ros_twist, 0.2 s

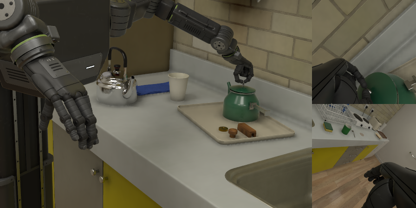R 447 -386 337, 0 0 -100, 100 0 0, 81, tips 13 -10 103, 18 89 104, 3 90 105, -11 90 102, -24 88 86. L 266 747 131, 3 4 -100, -41 -91 -5, 0, tips 14 -29 91, 16 -46 92, 6 -37 54, -9 -35 48, -18 -34 43. Base. Camera 946 -929 626, -50 80 -31, 84 54 4

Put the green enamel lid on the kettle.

right_twist: {linear: {x: -0.002, y: 0.000, z: 0.001}, angular: {x: 0.00, y: 0.00, z: 0.00}}
right_gripper: {position: 0.081}
right_thumb: {thumb_x: 0.000, thumb_y: 0.000, thumb_z: 0.000}
right_index: {index_x: 0.000, index_y: 0.000, index_z: 0.000}
right_middle: {middle_x: 0.000, middle_y: 0.000, middle_z: 0.000}
right_ring: {ring_x: 0.000, ring_y: 0.000, ring_z: 0.000}
right_little: {little_x: 0.000, little_y: 0.000, little_z: 0.000}
left_twist: {linear: {x: 0.009, y: -0.183, z: 0.021}, angular: {x: -0.05, y: 0.00, z: -0.09}}
left_gripper: {position: 0.003}
left_thumb: {thumb_x: -0.001, thumb_y: 0.011, thumb_z: 0.001}
left_index: {index_x: 0.000, index_y: -0.021, index_z: 0.002}
left_middle: {middle_x: 0.000, middle_y: 0.000, middle_z: 0.005}
left_ring: {ring_x: 0.000, ring_y: 0.001, ring_z: 0.006}
left_little: {little_x: 0.000, little_y: 0.000, little_z: 0.000}
cmd_vel: {linear: {x: 0.000, y: 0.000}, angular: {z: 0.00}}
